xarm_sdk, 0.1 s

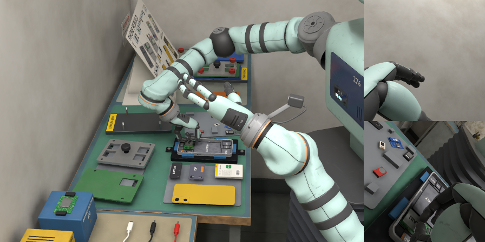R 431 -295 24, -1 -1 -100, -95 32 0, 0, tips 15 29 90, 16 43 91, 6 36 62. L 483 127 452, 16 -97 17, -89 -22 -39, 81, tips 13 10 103, 18 -89 104, 3 -89 105. Base. Camera 684 901 872, -16 -83 -53, -98 22 -4
right.set_servo_cartesian([430.7, -295.0, 23.7, 179.8, -0.4, -108.9])
right.set_gripper_position(0)
right.move_thumb(14.8, 29.2, 90.4)
right.move_index(15.9, 43.2, 91.4)
right.move_middle(5.5, 36.2, 62.4)
left.set_servo_cartesian([482.6, 127.3, 452.0, -66.2, -64.6, 167.5])
left.set_gripper_position(850)
left.move_thumb(12.7, 10.3, 103.3)
left.move_index(17.8, -89.0, 104.3)
left.move_middle(3.4, -89.5, 105.3)
base.move(0.0, 0.0, 0.0)

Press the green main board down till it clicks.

right.set_servo_cartesian([430.4, -294.9, 16.2, 180.0, -0.1, -108.9])
right.move_thumb(14.8, 33.3, 90.4)
right.move_index(15.7, 42.4, 91.3)
right.move_middle(5.5, 36.2, 62.6)
left.set_servo_cartesian([482.5, 127.2, 452.1, -66.2, -64.7, 167.6])
base.move(-0.2, -0.1, 0.0)
